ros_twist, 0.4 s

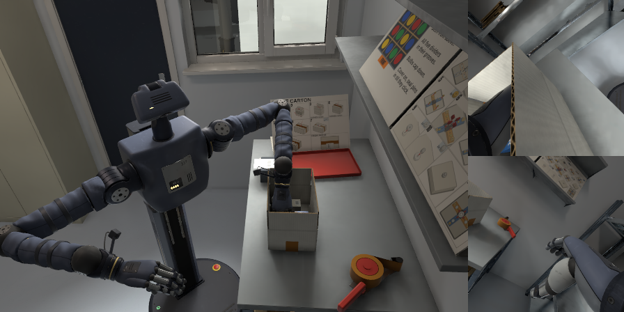R 479 -262 286, 35 35 -87, 62 61 50, 88, tips 15 -5 124, 21 99 125, 4 99 125, -13 99 122, -28 99 105. L 358 264 86, -5 -5 -100, -72 69 0, 71, tips 14 -4 124, 24 -90 126, 6 -90 126, -10 -43 56, -22 -41 51. Base. Camera 1069 -416 1095, -67 47 -57, 62 78 -8

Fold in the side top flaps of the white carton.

right_twist: {linear: {x: 0.000, y: 0.000, z: 0.000}, angular: {x: 0.00, y: 0.00, z: 0.00}}
right_gripper: {position: 0.089}
right_thumb: {thumb_x: 0.000, thumb_y: 0.000, thumb_z: 0.000}
right_index: {index_x: 0.000, index_y: 0.000, index_z: 0.000}
right_middle: {middle_x: 0.000, middle_y: 0.000, middle_z: 0.000}
right_ring: {ring_x: 0.000, ring_y: 0.000, ring_z: 0.000}
right_little: {little_x: 0.000, little_y: 0.000, little_z: 0.000}
left_twist: {linear: {x: -0.012, y: 0.053, z: 0.204}, angular: {x: 0.00, y: 0.00, z: 0.00}}
left_gripper: {position: 0.084}
left_thumb: {thumb_x: 0.000, thumb_y: 0.011, thumb_z: 0.000}
left_index: {index_x: 0.000, index_y: -0.012, index_z: 0.000}
left_middle: {middle_x: 0.000, middle_y: -0.012, middle_z: 0.000}
left_ring: {ring_x: 0.001, ring_y: 0.007, ring_z: 0.012}
left_little: {little_x: -0.001, little_y: 0.005, little_z: 0.011}
cmd_vel: {linear: {x: 0.000, y: 0.000}, angular: {z: 0.000}}
